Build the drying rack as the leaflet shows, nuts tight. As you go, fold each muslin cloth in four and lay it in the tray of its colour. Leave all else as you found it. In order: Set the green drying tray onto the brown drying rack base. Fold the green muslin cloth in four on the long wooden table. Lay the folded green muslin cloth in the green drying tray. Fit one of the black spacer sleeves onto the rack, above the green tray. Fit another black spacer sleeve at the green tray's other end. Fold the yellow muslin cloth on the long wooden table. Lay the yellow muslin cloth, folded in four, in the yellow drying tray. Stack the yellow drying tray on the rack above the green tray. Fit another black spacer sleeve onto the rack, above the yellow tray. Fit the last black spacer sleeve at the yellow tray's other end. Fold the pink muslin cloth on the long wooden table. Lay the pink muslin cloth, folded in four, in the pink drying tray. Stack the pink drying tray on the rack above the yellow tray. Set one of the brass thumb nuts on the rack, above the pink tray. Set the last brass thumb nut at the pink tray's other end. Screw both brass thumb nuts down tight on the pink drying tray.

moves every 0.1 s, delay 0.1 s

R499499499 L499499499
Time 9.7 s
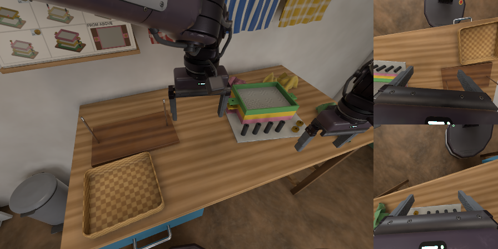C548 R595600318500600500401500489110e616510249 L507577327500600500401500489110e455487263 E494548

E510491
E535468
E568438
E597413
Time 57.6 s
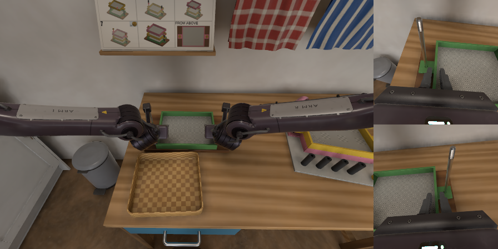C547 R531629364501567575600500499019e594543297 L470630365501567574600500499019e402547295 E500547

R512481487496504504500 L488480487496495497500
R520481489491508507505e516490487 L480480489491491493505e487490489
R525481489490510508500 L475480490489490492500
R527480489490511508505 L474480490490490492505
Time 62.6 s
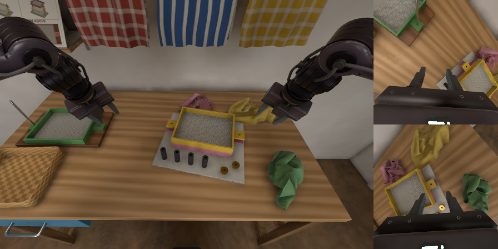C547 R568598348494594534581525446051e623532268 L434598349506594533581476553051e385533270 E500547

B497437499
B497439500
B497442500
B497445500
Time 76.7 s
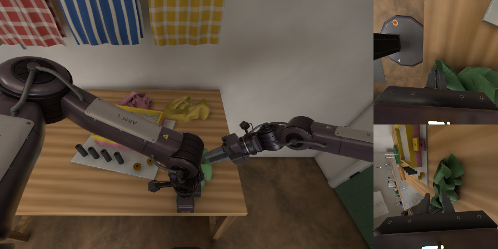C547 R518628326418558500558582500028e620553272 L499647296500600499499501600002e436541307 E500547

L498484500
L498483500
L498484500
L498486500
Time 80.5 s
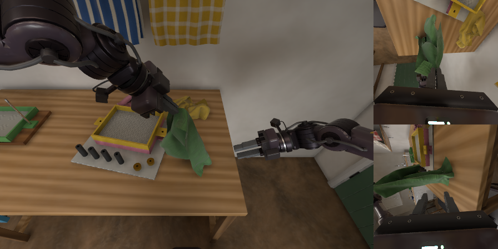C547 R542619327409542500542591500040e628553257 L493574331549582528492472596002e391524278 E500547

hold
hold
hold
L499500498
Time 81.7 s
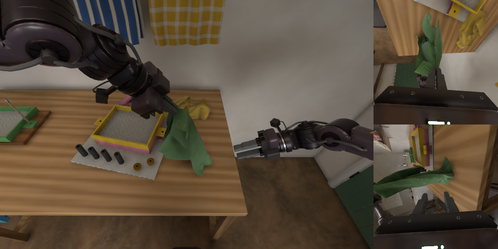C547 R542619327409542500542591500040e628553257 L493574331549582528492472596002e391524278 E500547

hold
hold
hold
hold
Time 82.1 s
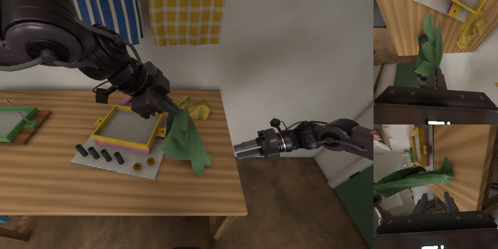C547 R542619327409542500542591500040e628553257 L493574331549582528492472596002e391524278 E500547

hold
hold
hold
hold
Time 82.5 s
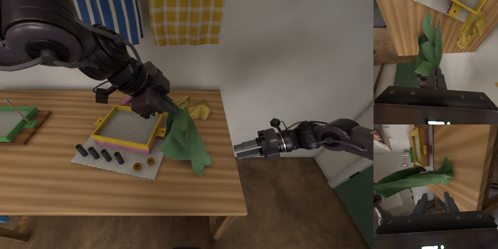C547 R542619327409542500542591500040e628553257 L493574331549582528492472596002e391524278 E500547

R498500498498501499500
R497501498496503497500 L498500500
R495501497494504494500 L497500501
R494501497492505492500 L497500502
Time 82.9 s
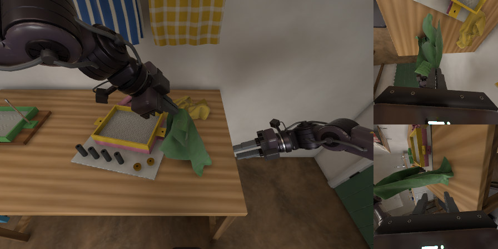C547 R541620327410544501544590497040e628553257 L492574331549582528492472596002e391524278 E500547

R493502497490506491500 L497501502
R493502496489507491500 L497501503
R493502496489507490500 L497500503501500499500
R494502496489507490500 L497500502
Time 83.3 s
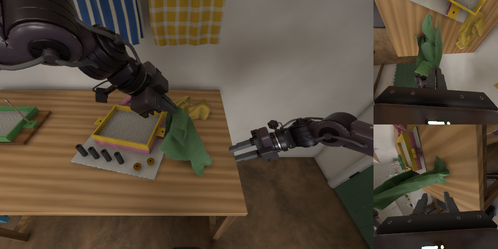C547 R539621326416554501553583482040e627552258 L492575332549582528492472596002e391524279 E500547

R493502495489507490500 L497501502
R493502495489507490500 L497501503
R493502495489507490500 L497501503
R494501495489507491500e493491515 L497501503
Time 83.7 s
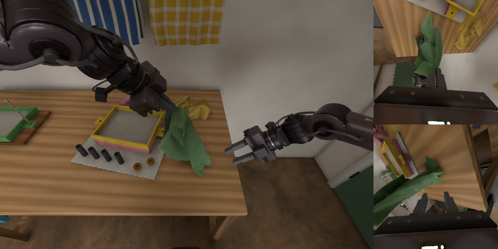C547 R536622325426567499562568460040e626550262 L491575334550582529492471595002e390525278 E500547

R494501495489507491500 L497500503
R494502495489507490503 L497500503
R493502495489507490500 L497500503
R492502496490507490500 L497501503
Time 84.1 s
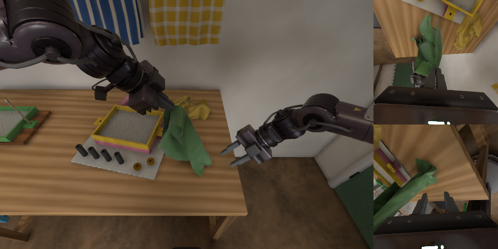C547 R534623323436577494565550443040e623547268 L489575336550582529492472596002e390526278 E500547

R490504497492509490500 L496501503
R487506499494510489503 L495502504
R486508499495510489500 L495502505
R485509500496511489500 L495502506
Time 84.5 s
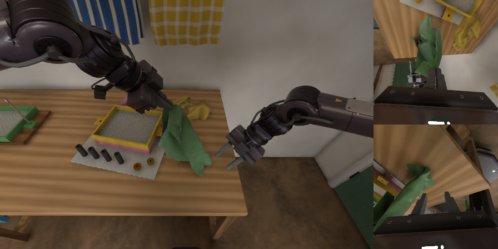C547 R530625322448585492563532429043e618545276 L488576338550582529492472596002e390526278 E500547

R486509500497511489500 L495503505
R486508500497511489500 L495503505
R485508501496511489500 L496502505e502498501
R486509500496511489500 L496502505
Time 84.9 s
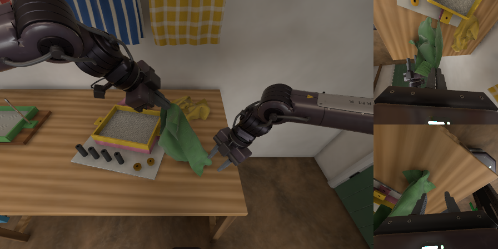C547 R524629322460592494556519419043e609543286 L486578340550582529492472596002e390527278 E500547

R487508500496511490500 L496502505
R488507499497509491500 L496502504
R491505500498507492500 L497501503
R494503499498505494500 L498500502
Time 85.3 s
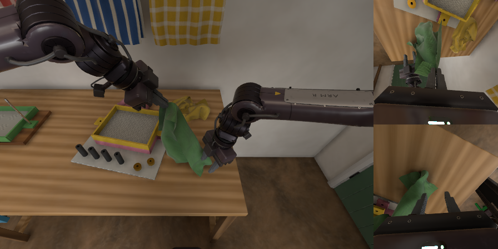C547 R518633323476597493542504409043e598543295 L484579343550582529492471596002e390527278 E500547

R497501499
R499500499500501500500
hold
R501499499
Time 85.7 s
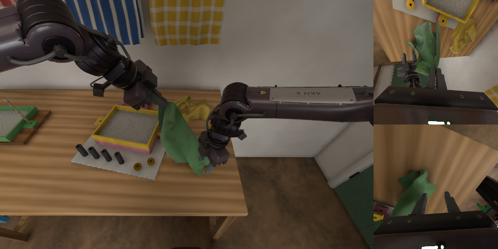C547 R516634323481598493538501407043e594543298 L484579344550582529492471595002e390527278 E500547

hold
hold
L501499499
R501499500 L502499499
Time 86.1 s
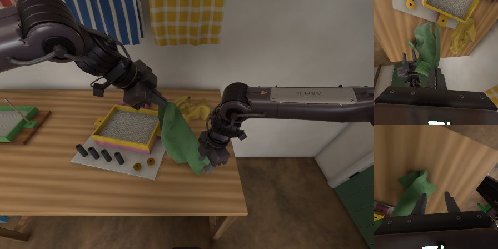C547 R516634323480598493538501407043e594543298 L484579344550582529492471595002e390527278 E500547

hold
hold
hold
hold
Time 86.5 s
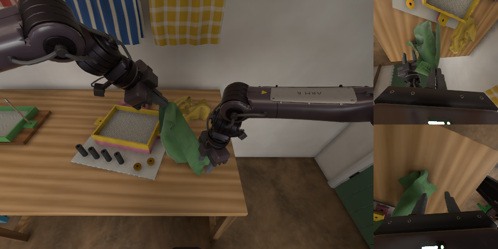C547 R516634323480598493538501407043e594543298 L484579344550582529492471595002e390527278 E500547

hold
hold
hold
hold
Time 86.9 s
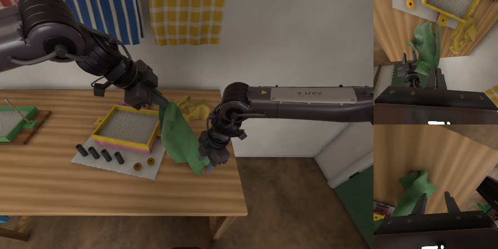C547 R516634323480598493538501407043e594543298 L484579344550582529492471595002e390527278 E500547

hold
R498504498501500498500
R495508497501500496497
R491512497502500494500e478500511
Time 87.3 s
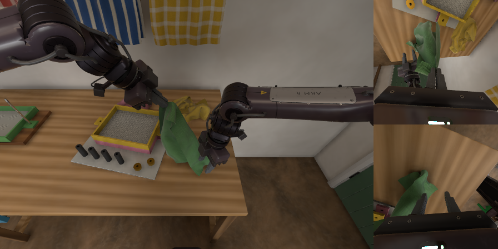C547 R516634323481598493538501407043e593543298 L484579344550582529492471595002e390527278 E500547

R490515497503500493500e474500512
R491516497503500493500
R493517497503500495500
R497516498
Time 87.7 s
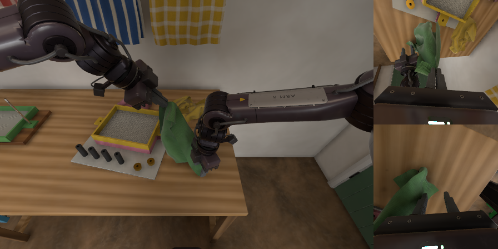C547 R512641322491600497538500407040e583543303 L484579344550582529492471595002e390527278 E500547

R500513499
R501509499500500500500
R501505499
R500503499
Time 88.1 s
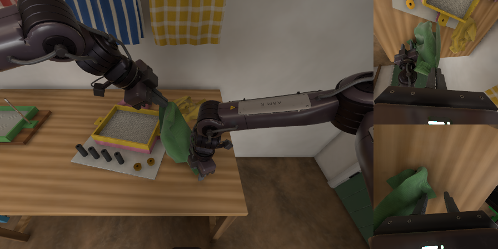C547 R511647322493600498538501407040e580546304 L484579344550582529492471595002e390527278 E500547

R500502499
hold
hold
hold
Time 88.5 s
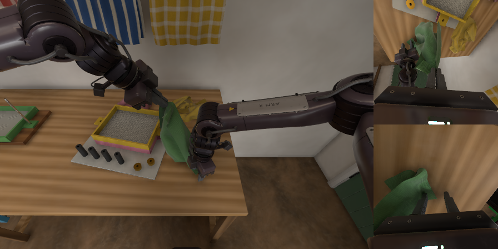C547 R511648322493600498538501407040e580547305 L484579344550582529492471595002e390527278 E500547

hold
hold
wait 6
R501500499500500500493
hold
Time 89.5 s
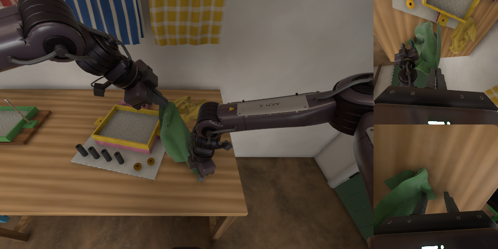C547 R511648322493600498538501407040e580547305 L484579344550582529492471595002e390527278 E500547

hold
hold
R501500499500500500493
hold
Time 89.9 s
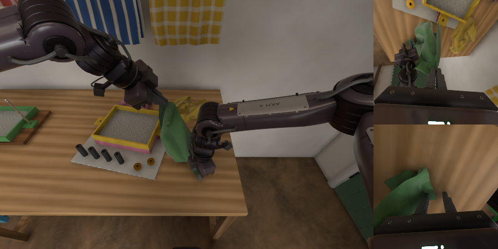C547 R511648322493600498538501407033e580547305 L484579344550582529492471595002e390527278 E500547

R501500498500500500493
hold
R500500499500500500493
hold
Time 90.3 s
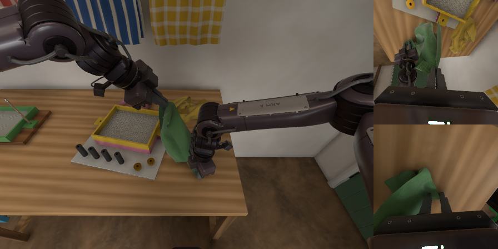C547 R511648322493600498538501407014e580547304 L484579344550582529492471595002e390527278 E500547

hold
hold
R501501499500500500494
R501501499500500500494
hold
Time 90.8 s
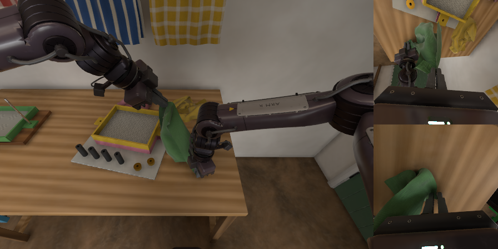C547 R511648322493600498538501407008e580547305 L484579344550582529492471595002e390527279 E500547

R501502499
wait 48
R501499499
R501495499
R502491499
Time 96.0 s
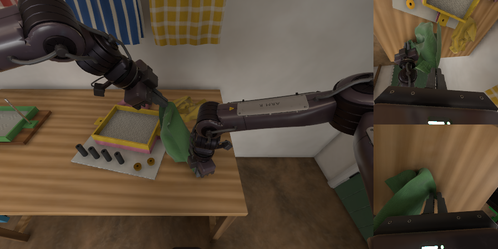C547 R511647322493600498538501407006e580547305 L484579344550582529492471595002e390527279 E500547

R502487499500500500495
R501484499
R501483498
R501485499
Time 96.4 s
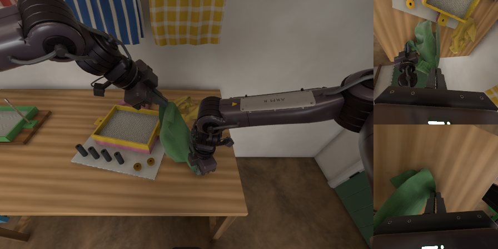C547 R511642322493600498538501408004e581544304 L484579344550582529492471596002e390527278 E500547

R501486499
R501489499
R501492499
R501495499
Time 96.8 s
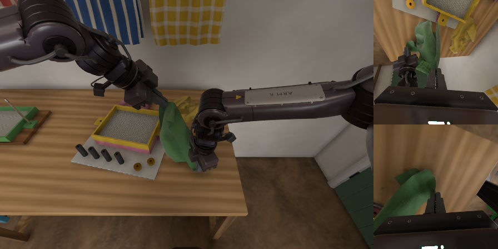C547 R511637322493600498538501407002e582541303 L484579344550582529492471595002e390527278 E500547

hold
hold
hold
R502494499500501501500 L500498497
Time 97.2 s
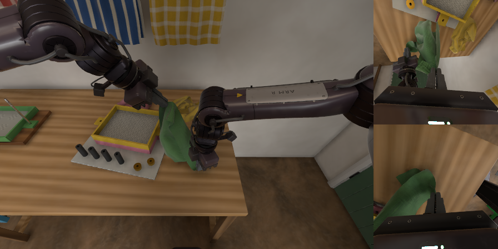C547 R512636322494600498538500407002e582541303 L484579344550582529492471595002e390527278 E500547

R503487499501502503500e509493495 L499497496500501501500
R504480499501503505500 L498496494
R506476498501504506500 L497495493499501500500
R507472498501504506500 L496494492499501500500
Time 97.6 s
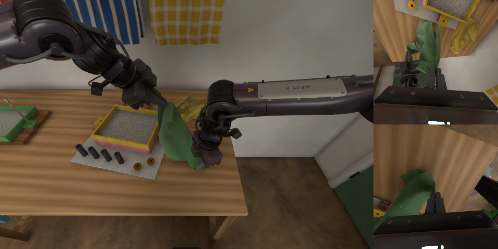C547 R513630322489599499535503406002e587538301 L484578343550582528493472596002e390527278 E500547

R506469499502504506500 L495494491499502501500
R506468499502505507500 L495494491
R507468499501505507500 L495494491500502501500
R507469499501504507500e521493483 L496494491499502501500
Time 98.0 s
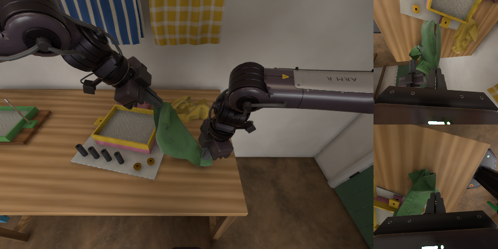C547 R515617322480598503528509404002e597535294 L481576340550583526495473596002e388527275 E500547

R507469499502505507500e520493482 L496493492499502500500
R507468499502505507500e519495482 L495493492499502500500
R506468499501504507500e517497483 L494493491
R506468499501504507500e515497483 L495491490500501500500
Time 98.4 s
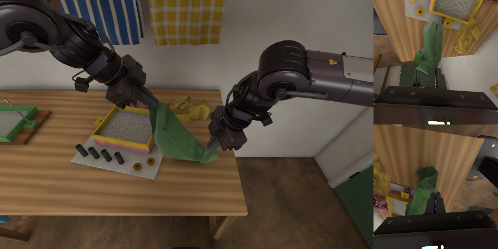C547 R518604322470595507520513403002e606533286 L479574337550583523498474597002e386527273 E500547

R505468498502503506500 L496489489500501499500
R505467499502502506500 L496487489500501499500
R505467499502502506500 L496487489500501498500
R505468499502502506500 L496486489500501498500
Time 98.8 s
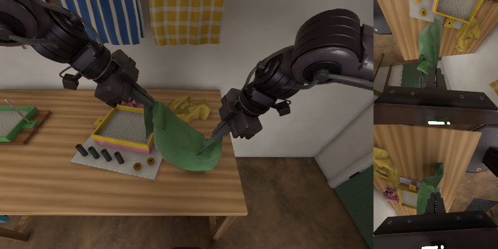C547 R521587322460591511513518403002e613531278 L477568332551583522500474597002e384526270 E500547

R505468498502502506500 L496486488500501498500
R506467498502503506500 L496487489
R506467499502503506500 L496487489500500498500
R505468499502502506500e508497487 L496486489500501498500
